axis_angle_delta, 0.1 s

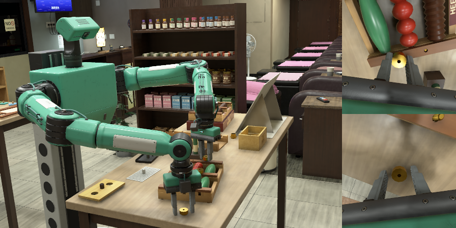R 770 -234 15, 0 0 -100, 67 74 0, 44. L 661 91 67, 0 0 -100, -100 9 0, 25. Base. Camera 1423 -1167 608, -57 78 -24, 81 58 -5

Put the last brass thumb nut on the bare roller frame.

right position: 0.0 0.0 0.0; gripper: 0.4
left position: 0.0 0.0 -0.2; gripper: 0.0
base: 0.0 0.0 0.0
